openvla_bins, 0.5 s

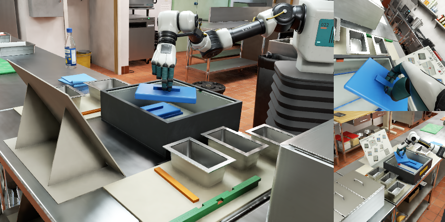R 2 -84 1117, -6 92 38, -7 37 -93, 12, tips 14 34 124, 22 61 125, 6 61 125, -10 43 56, -22 41 51. Base. Camera 1395, 4 -94 -35

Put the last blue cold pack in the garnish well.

161 142 137 137 64 112 1 127 127 128 128 128 128 128 128 128 128 128 128 128 128 128 128 128 128
